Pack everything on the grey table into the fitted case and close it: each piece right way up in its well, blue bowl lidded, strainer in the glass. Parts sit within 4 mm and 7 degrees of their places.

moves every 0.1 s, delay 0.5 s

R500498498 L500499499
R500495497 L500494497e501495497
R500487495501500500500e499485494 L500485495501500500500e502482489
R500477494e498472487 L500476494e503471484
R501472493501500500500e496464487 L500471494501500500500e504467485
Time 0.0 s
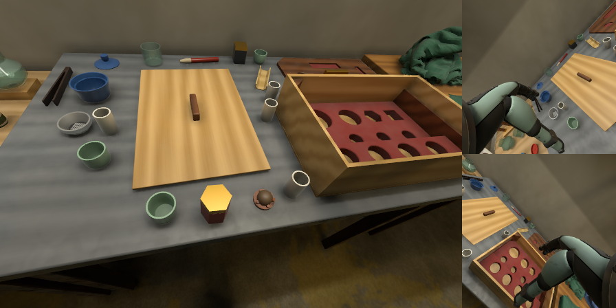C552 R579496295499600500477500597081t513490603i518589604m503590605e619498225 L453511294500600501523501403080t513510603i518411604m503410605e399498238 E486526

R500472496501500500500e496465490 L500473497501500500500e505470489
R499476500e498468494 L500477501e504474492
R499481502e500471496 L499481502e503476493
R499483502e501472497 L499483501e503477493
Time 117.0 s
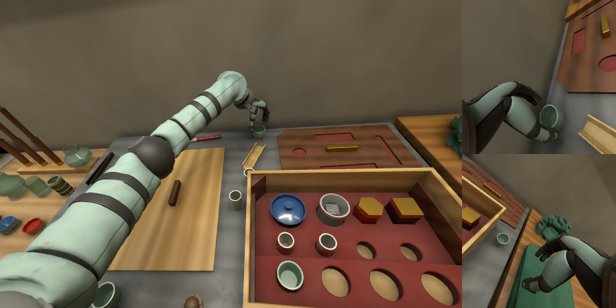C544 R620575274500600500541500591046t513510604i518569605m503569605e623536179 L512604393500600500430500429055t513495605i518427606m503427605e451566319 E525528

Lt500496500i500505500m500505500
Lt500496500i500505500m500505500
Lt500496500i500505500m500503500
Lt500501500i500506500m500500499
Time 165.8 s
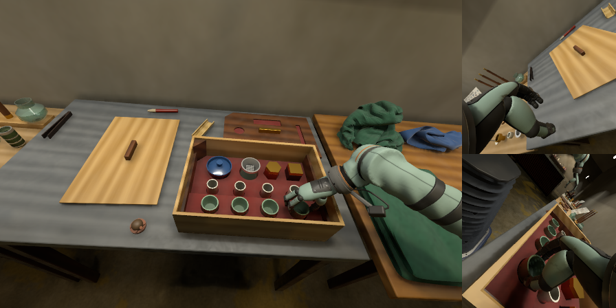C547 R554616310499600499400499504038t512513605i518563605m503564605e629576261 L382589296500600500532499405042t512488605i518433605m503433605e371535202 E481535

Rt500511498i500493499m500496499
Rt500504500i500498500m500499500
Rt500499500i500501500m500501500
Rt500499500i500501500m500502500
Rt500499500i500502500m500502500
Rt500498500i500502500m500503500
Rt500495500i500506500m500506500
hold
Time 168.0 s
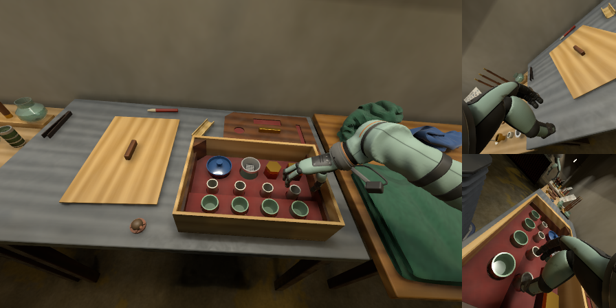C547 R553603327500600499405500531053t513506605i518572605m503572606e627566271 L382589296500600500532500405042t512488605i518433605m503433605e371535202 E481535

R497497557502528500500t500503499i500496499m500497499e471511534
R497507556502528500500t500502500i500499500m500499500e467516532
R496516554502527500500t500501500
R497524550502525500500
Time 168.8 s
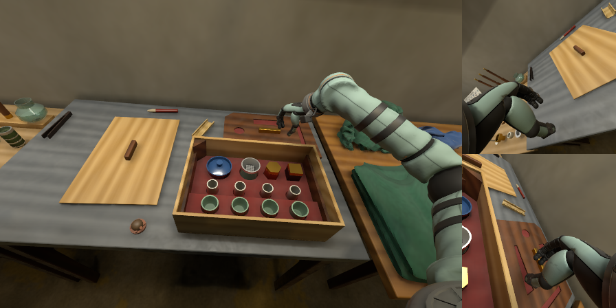C547 R550603380499600499464501593029t513519605i518560605m503560606e606569299 L382590296500600500532499405042t512488605i518433605m503433605e371535202 E481535

R498513518502510499500
R499507508501505499500
hold
hold
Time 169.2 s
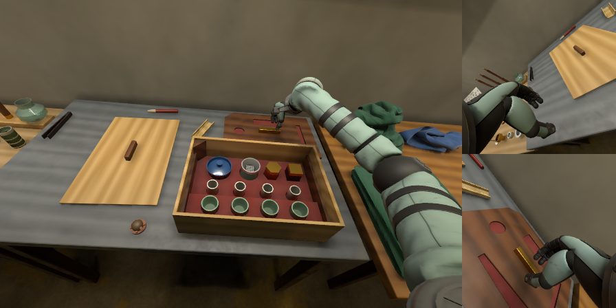C547 R549615399499600499495501600029t513519605i518560605m503560606e588575309 L382589296500600500532499405042t512488605i518433605m503433605e371535202 E481535

hold
hold
hold
R500499499
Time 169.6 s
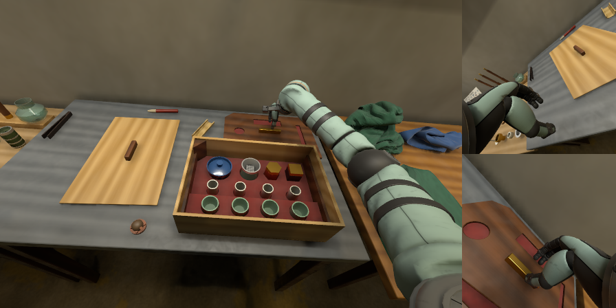C547 R549618403500600499502501600029t513519605i518560605m503560606e581575312 L382589296500600500532500405042t512488605i518433605m503433605e372535202 E481535

hold
R500498499
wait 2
R501508499t500503500i500497500m500496500
R501517499501501500500t500503499m500498499
R501518499t501509498i500494499m500497499
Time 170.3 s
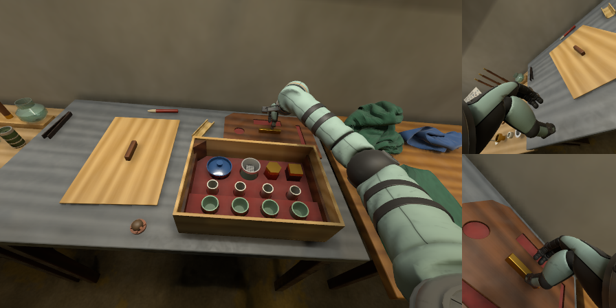C547 R549618403500600500501500600029t513519605i518560605m503560606e580576312 L382589296501600500532499405042t512488605i518433605m503433605e371535202 E481535

R501515499t500501500i500499500m500499500
R500508499t500505499i500496499m500497500
R500501498t499498501i500501500m500499500
Rt500503499i500497499m500499499
Rt500499501i500500501m500498501
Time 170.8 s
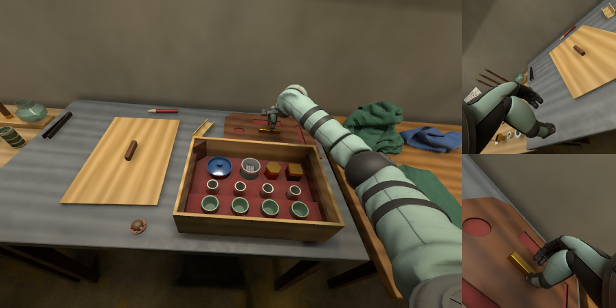C547 R549623403500600500502500600023t513522604i518557605m503557605e579578311 L382589296501600500532499405042t512488605i518433605m503433605e371535202 E481535

Rt500503501i500497501m500496501
Ri500497501
R500498499t500504500i500494500m500494500
Rt500501500i500494500m500494500
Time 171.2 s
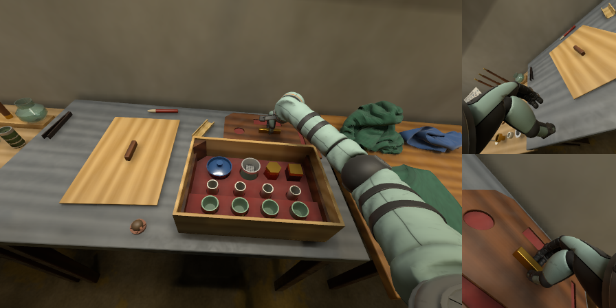C547 R549626403500600500502499600018t513524604i518555605m503555605e579579311 L382589296501600500532499405042t512488605i518433605m503433605e372535202 E481535

Rt500502499i500496499m500499499
Rt501509498i499495498m500498498
Rt501516495i499492496m501496497
R500497498t502520493i499489495m501494497
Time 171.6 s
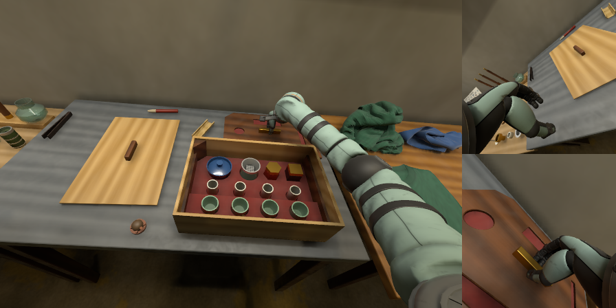C547 R549626403500600501502499600013t513526605i518552606m503552606e579579311 L382589296501600500532499405042t512488605i518433605m503433605e371535202 E481535

R500492499i499488495
R500484499m500493497
R501473498
R501464498
R500456498
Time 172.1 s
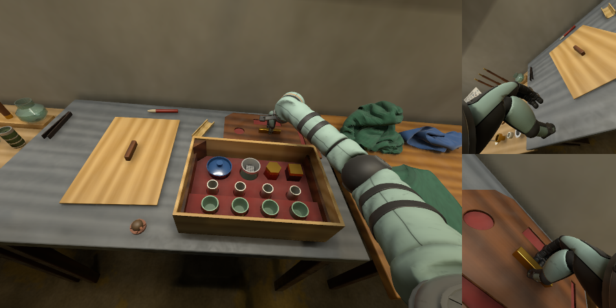C547 R549626403500600500502500600009t513528605i518549605m504550605e579579311 L382589296501600500532499405042t512488605i518433605m503433605e371535202 E481535

R500451497
R500449496
R498452492
R495461482
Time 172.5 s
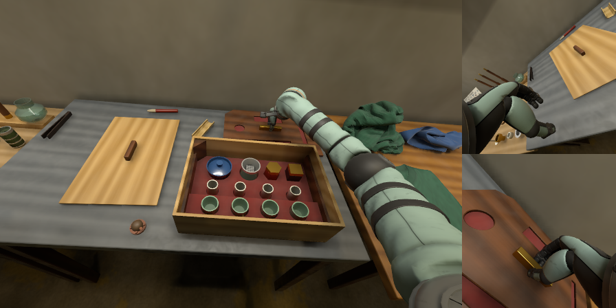C547 R549617403500600501502499600009t513528605i517549605m504550605e581576311 L382589296500600500532499405042t512488605i518433605m503433605e371535201 E481535

R492472471e515493496
R488483461e520498492
R485491453e520502490
R484495450e518502489
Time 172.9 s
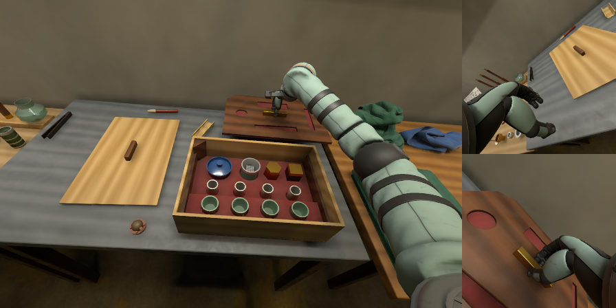C547 R548597401500600501502499600009t513528605i517549605m504550605e583568313 L382589296500600500532499405042t512488605i518433605m503433605e371535201 E481535

R484497449e516500490
R484498448499501500500e513498493
R483499449e510496495
R483498449
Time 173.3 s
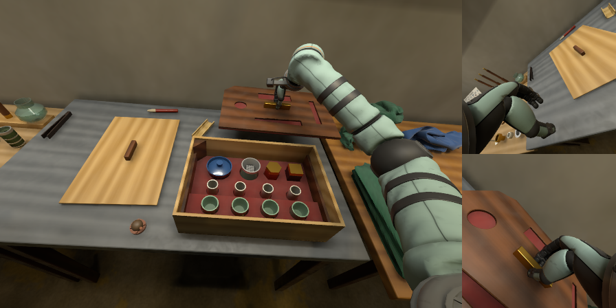C548 R543589385500600502502498600009t513528605i517549605m504549605e592567309 L382589296501600500532499405042t512488605i518433605m503433605e371535201 E481535

R484498449
R484498450
R485497453
R487498460
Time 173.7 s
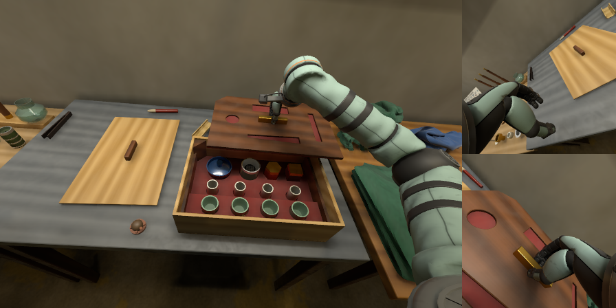C547 R536589363500600502503498600009t513528605i517549605m504549605e600566305 L382589296501600500532499405042t512488605i518433605m503433605e371535202 E481535

R490499468
R493500476
R495500483499501501500
R498499490
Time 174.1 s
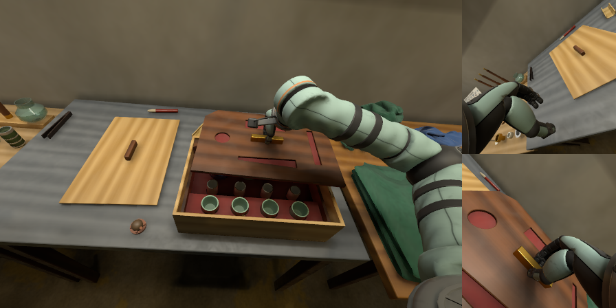C547 R530590344500600502503498600009t513528605i517549605m504549605e601562305 L382589296501600500532499405042t512488605i518433605m503433605e371535202 E481535

hold
hold
Rt500518493m500495498
R500497499499499500500
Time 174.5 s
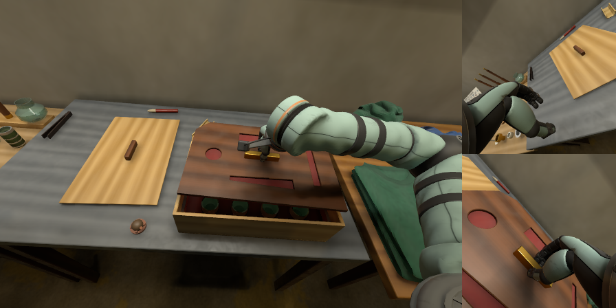C547 R526591331500600501504499600009t513528605i517549605m504549605e599558307 L382589296501600500532499405042t512488605i518433605m503433605e372535202 E481535

R498498496498499501500
R496499494496499503500
R496500492495498505500
R496500492495498505500e501510498
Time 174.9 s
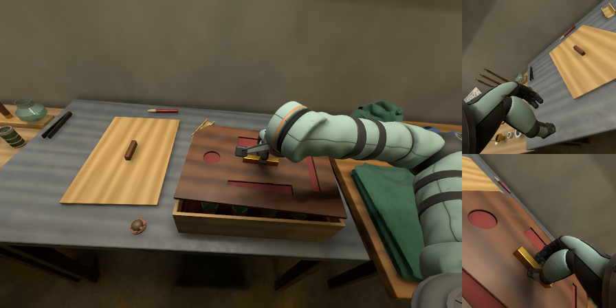C547 R525591330500600501504499600009t513528605i517549605m503549605e599558307 L382589296501600500532499405042t512488605i518433605m503433605e371535202 E481535

R497499493496498504500
R498499495497499502500
R500502497499499501500
R501505499
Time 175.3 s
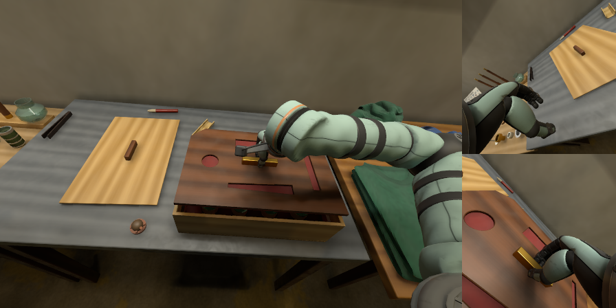C547 R524592328496600495502505600009t512528604i517549605m503550606e600559306 L382589296501600500532499405042t512488605i518433605m503433605e372535202 E481535

R503505502
R505503505
R506502506
R506502507501500499500
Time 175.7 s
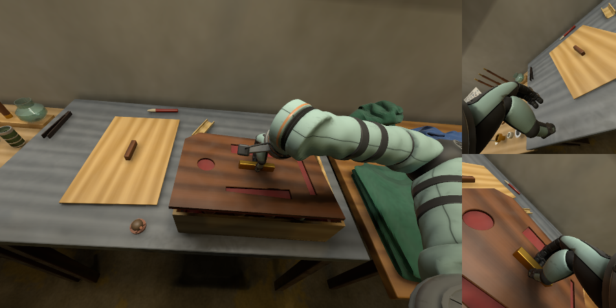C547 R523592326492599491500509600009t512528604i517549605m503550606e600562306 L382589296501600500532499405042t512488605i518433605m503433605e371535202 E481535

R505503505502500498500
R503504503502500498500
R502506501503500497500
R500507499503500497500
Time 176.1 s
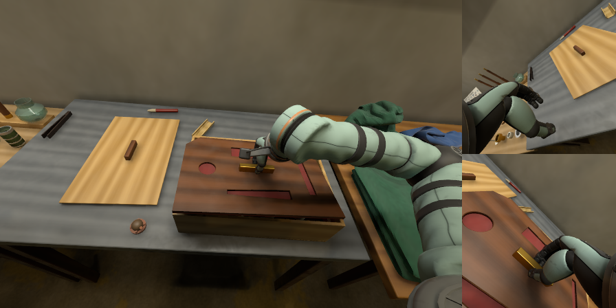C547 R524596328492599491499509600009t512528604i517549605m503550606e602565304 L382589296501600500532499405042t512488605i518433605m503433605e371535202 E481535

R499507498503500497500
R499508497503500498500
R500508498502500498500
R500508498
